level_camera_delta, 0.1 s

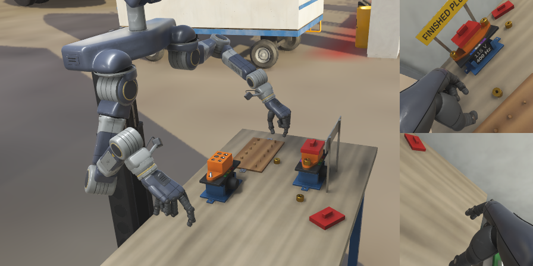R -119 660 960, 0 100 0, 88 0 -47, 95, tips 15 -8 124, 23 102 126, 6 102 126, -10 40 66, -21 39 59. L 272 706 1568, 0 100 0, -75 0 66, 23, tips 15 -21 124, 15 -73 125, 6 -44 75, -10 -40 66, -21 -39 59. Base. Camera 1668, -3 40 92, 100 7 0

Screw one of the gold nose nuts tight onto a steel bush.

R500500500500500500499t500500500i500499500m500500500r500500499l500500500 L498507492500517500500t500499500i500500500m500500500r500500500l500500500 B500500500
